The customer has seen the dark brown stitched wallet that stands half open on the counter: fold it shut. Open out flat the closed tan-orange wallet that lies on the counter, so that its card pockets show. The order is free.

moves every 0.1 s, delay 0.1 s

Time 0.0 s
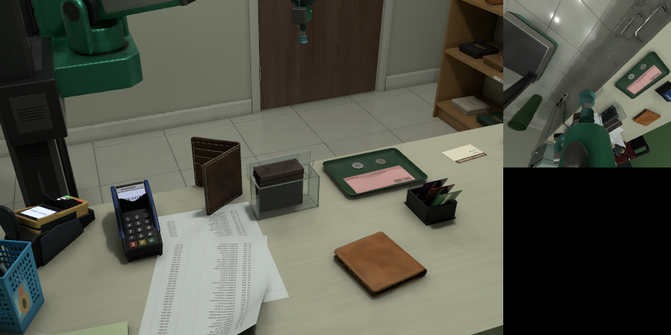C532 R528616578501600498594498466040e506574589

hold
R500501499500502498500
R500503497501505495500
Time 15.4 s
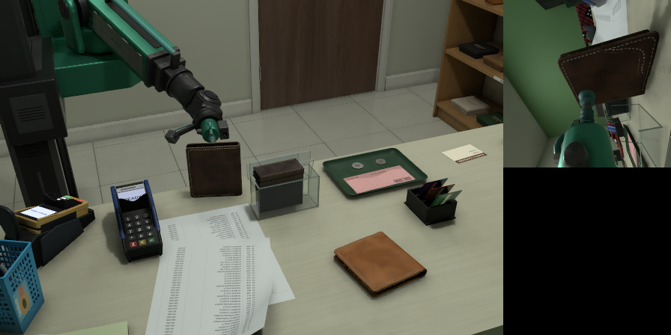C532 R478650515525505403501600505040e449639579

R520484505503481502500
R523484502503481503500
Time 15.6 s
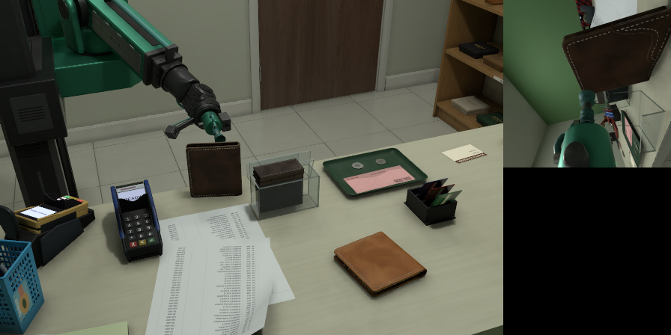C532 R482646516539507408498600507040e447635578

R525485497504482504500
R529486492505483505500
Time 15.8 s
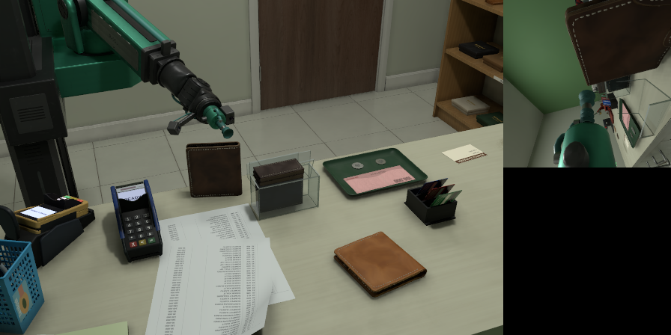C532 R487643516551510415495599509040e447631575

R530489487506485507500
R530492483508487509500
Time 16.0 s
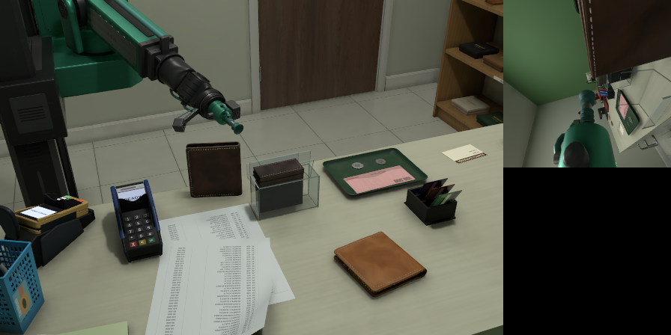C532 R493640514560516422489599512040e449626568

R531495477509489510500
R532497471510490512500
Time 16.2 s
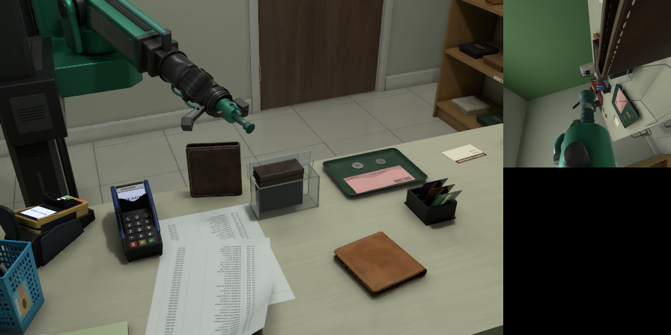C532 R499639509566525429481597517040e454622561

R533500467511491513500
R531503465511493514500
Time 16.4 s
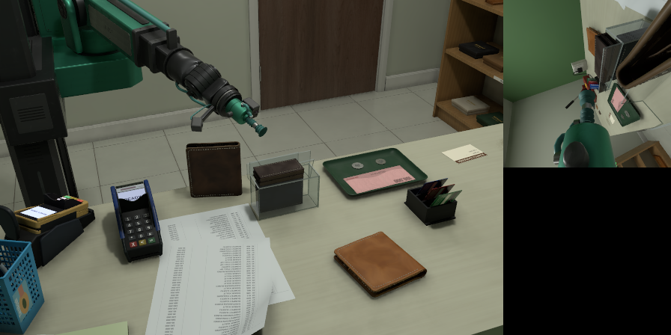C532 R506638502568537437471593523040e460617550

R529506464510495515500
R528507464511496515500
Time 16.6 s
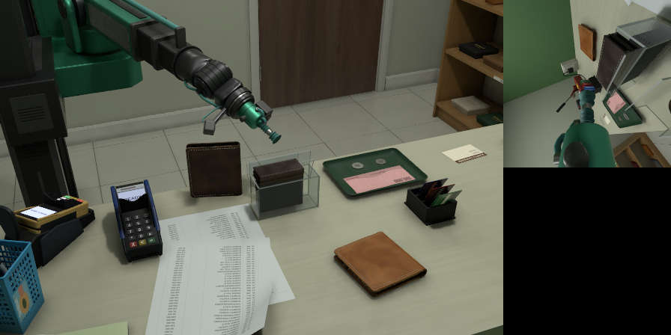C532 R513639494566549443460587529040e468613539

R528508462511497515500
R526510463511498516500
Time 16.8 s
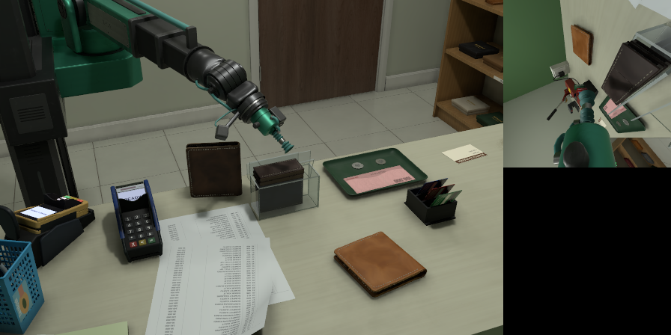C532 R519641486561561450450579535040e476610527

R525511464511498516500
R525512465511498516500
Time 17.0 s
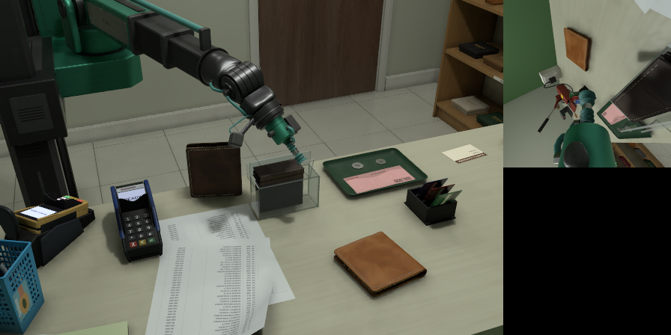C532 R524643478554572456441569541040e485608516

R524513465511498516500
R523514466510499515500
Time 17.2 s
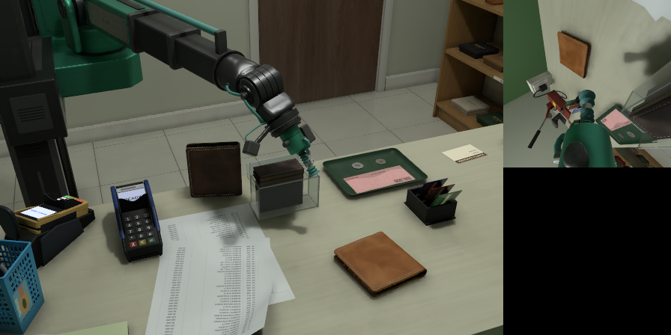C532 R529646470545581464432558545040e495607504

R523515467510499515500
R522517469511498516500
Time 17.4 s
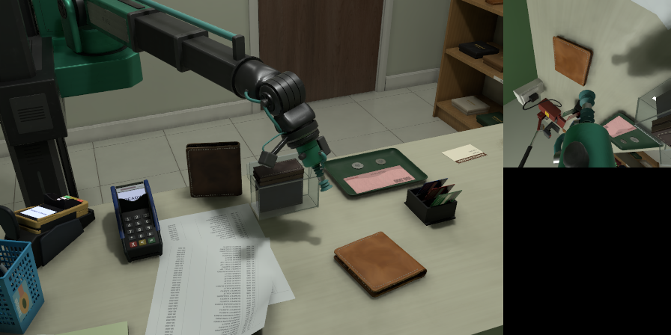C532 R534649462536589471426546549040e504607493

R521518470511498516500
R519518472511499515500
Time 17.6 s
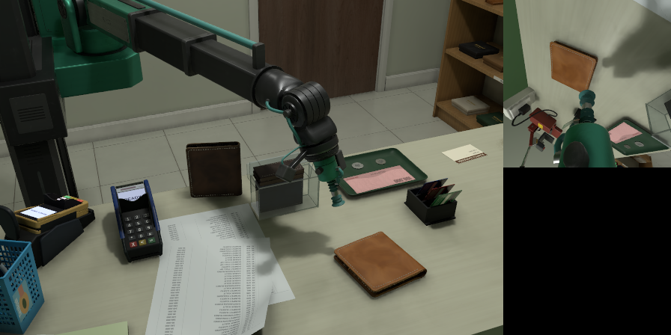C532 R539653455525595480421532551040e513608482

R517517474510499514500
R516517477510499513500
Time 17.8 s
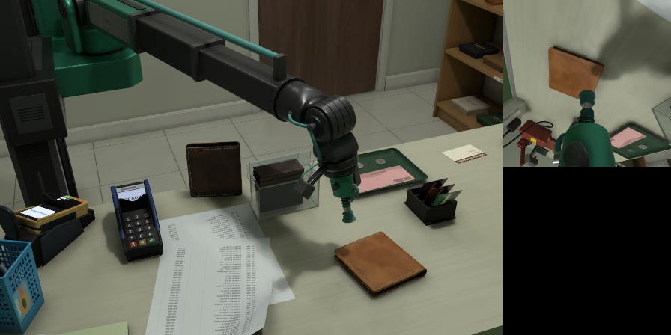C532 R543657449515598488417519553040e522610472

R512514483508499510500
R509511487506499508500
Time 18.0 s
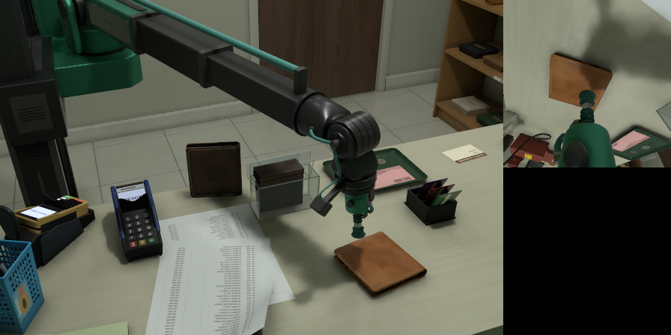C532 R546661444506600495416508553040e528612465

R505507492504499505500
R502503496
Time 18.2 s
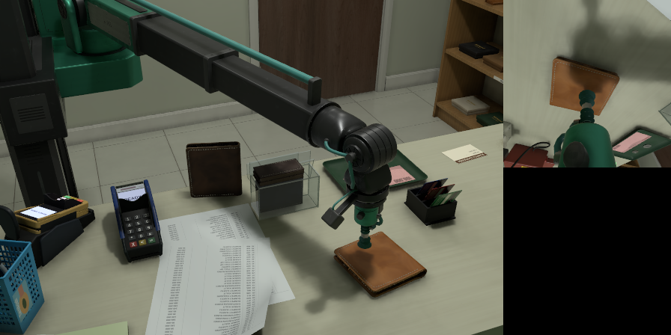C532 R547663441501600499415501553040e532614461

hold
R500500501
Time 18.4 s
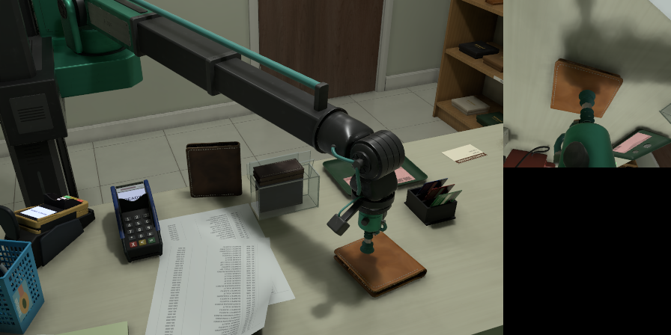C532 R547663441500600500415500553040e532614460

hold
hold
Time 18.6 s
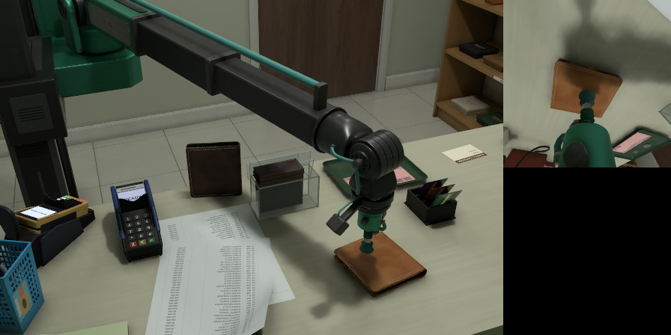C532 R547663441500600500415500553040e532614461

R499511500500500500460
R499521500
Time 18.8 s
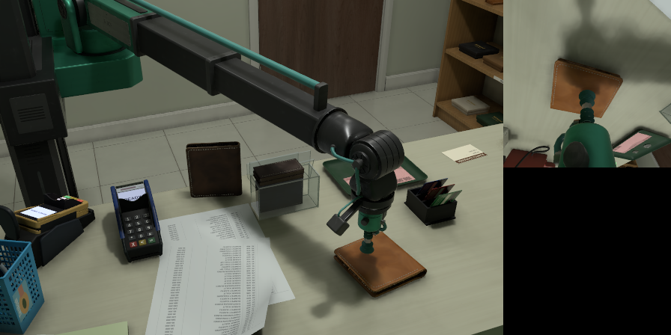C532 R547664441500600500415500553040e532616461

R499519500
R500510500
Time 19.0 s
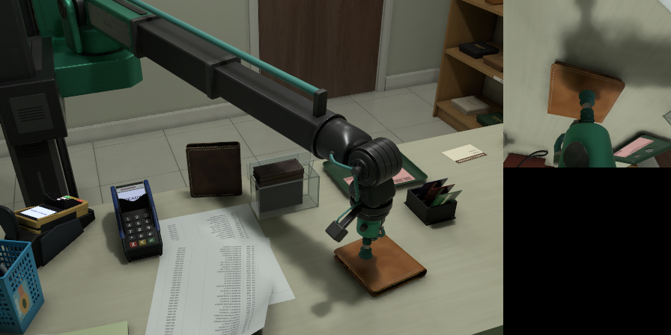C532 R547669441500600500415500553040e532620461

R500506500
R500505500
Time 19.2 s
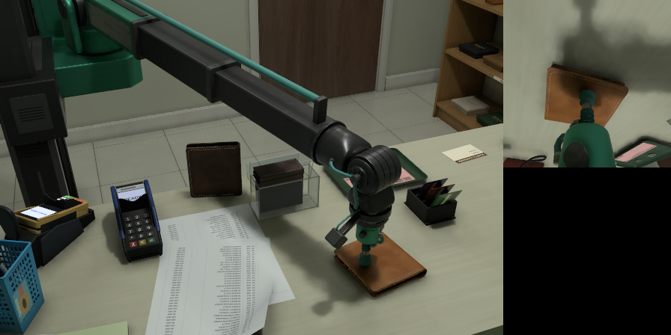C532 R547671441500600500415500553000e532621461

R500504500
hold
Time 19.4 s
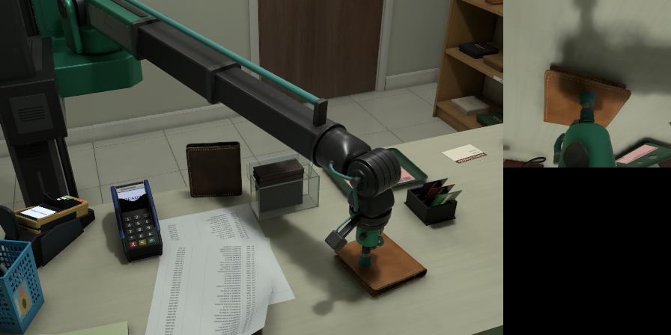C532 R547672441500600500415500553000e532622461

R500500500
hold
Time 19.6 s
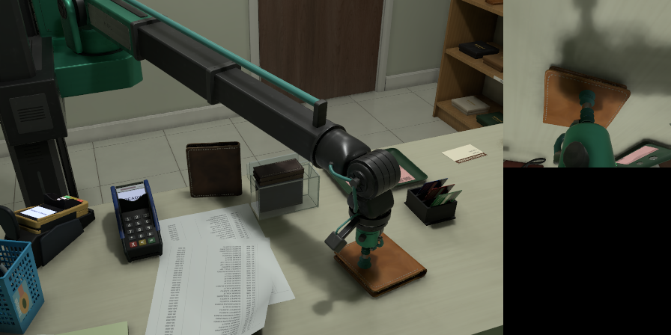C532 R547672441500600500415500553000e532622461

R500499500500500501500
R499496500498500504500
R499492501495499507500
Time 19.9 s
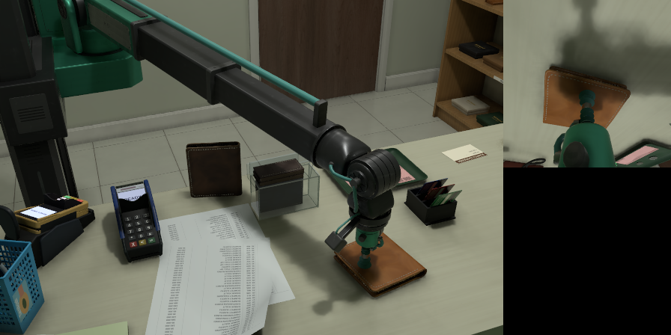C532 R547672441499600500415499553000e533622461

R498489502493498511500
R497487503492498514500
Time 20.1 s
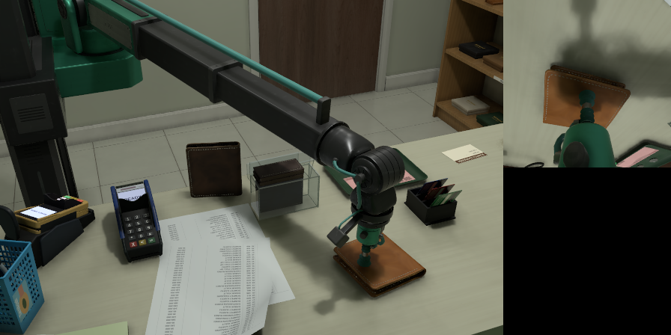C532 R547670441492600495415496552000e536620464

R498487503491498516500
R499486504490498516500
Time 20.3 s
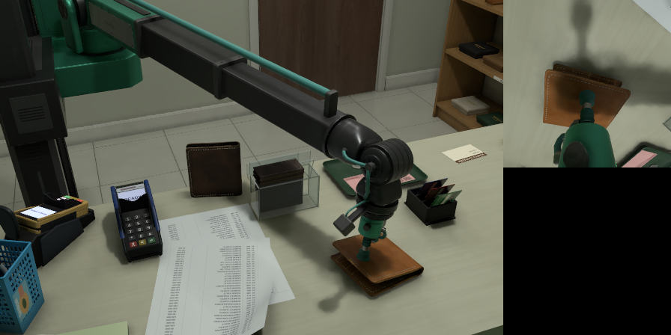C532 R546667442481598489415489551000e540619467

R500487504490498515500
R500487504491497515500
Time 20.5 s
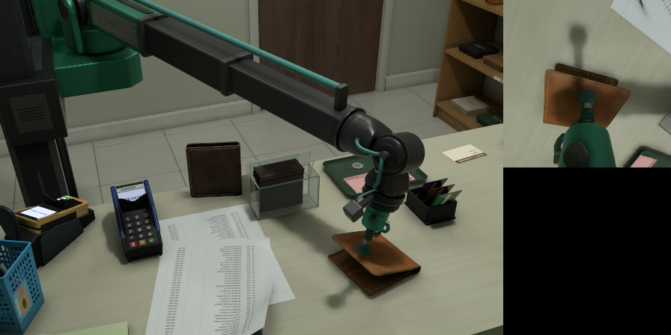C532 R546664443470593482416482551000e545618471

R501488505491497515500
R502489506490498515500
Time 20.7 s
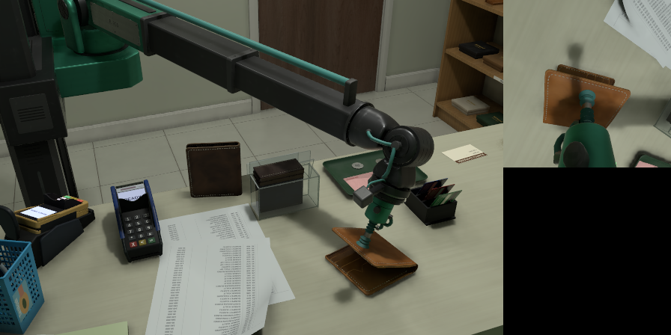C532 R546661444459588475417476550000e550618475

R503490507490498515500
R502491507490498514500
